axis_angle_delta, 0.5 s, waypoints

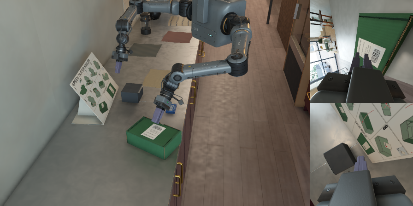R 598 -227 160, 37 18 -91, 43 -90 0, 0. L 666 329 134, 67 28 -69, -64 -26 -72, 14. Base. Camera 1310 1402 1063, -43 -72 -55, -84 54 -4

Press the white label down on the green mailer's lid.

right position: 0.0 0.0 0.0
left position: 6.2 2.5 -2.3; rotation: -0.41 0.91 0.02 6.2
